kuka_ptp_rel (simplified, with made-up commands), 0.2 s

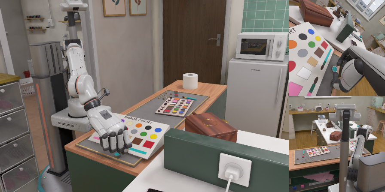R joints 46 33 76 16 51 -63, 632 -455 30, 0 1 -100, 98 -21 0, 16, tips 24 40 155, 25 93 157, 9 62 105, -14 57 94, -30 56 85. Torso joints 330. Base. Camera 1099 -1121 535, -42 85 -33, 90 43 -4

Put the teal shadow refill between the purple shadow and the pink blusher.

PTP_REL {A1 -0.07, A2 0.07, A3 -0.05, A4 -0.02, A5 -0.06, A6 0.09}
GRIP(15.9)
